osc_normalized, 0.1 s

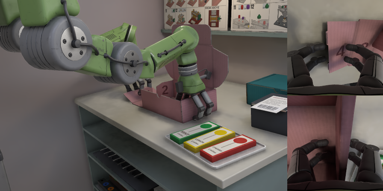R 520 -46 880, 6 -3 -100, 4 -100 3, 27, tips 19 -22 131, 18 21 131, -18 21 131, -18 -19 129. L 528 304 891, 1 -15 -99, 2 -99 15, 46, tips 18 32 131, 18 -31 130, -18 -31 130, -18 31 130. Base. Camera -109 -805 1273, 49 82 -29, 84 -53 -12

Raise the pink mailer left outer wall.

[0.000, 0.000, 0.000, 0.000, 0.000, 0.000, 0.58, 0.000, 0.000, 0.000, 0.000, 0.000, 0.000, 0.000, 0.000, 0.000, 0.000, 0.000, 0.000, 0.001, -0.044, -0.006, 0.000, 0.000, 0.000, 0.27, 0.000, 0.000, 0.000, 0.000, 0.000, 0.000, 0.000, 0.000, 0.000, 0.000, 0.000, 0.000, 0.000, 0.000, 0.000]
